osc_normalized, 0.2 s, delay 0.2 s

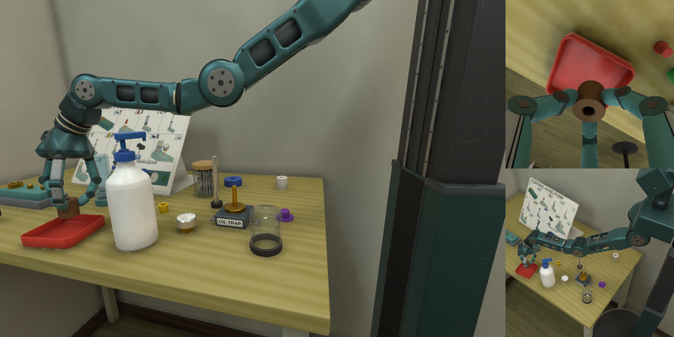R 682 162 78, 0 22 -98, -100 1 0, 31, tips 0 -24 152, 20 12 152, -21 12 152. Base. Camera 205 562 261, 16 -96 -24, -99 -16 -2

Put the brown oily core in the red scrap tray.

[-0.001, 0.001, -0.052, 0.000, 0.000, 0.000, 0.78, 0.000, 0.000, 0.000, 0.000, 0.000, 0.000, 0.000, 0.000, 0.000, 0.000, 0.000, 0.000]
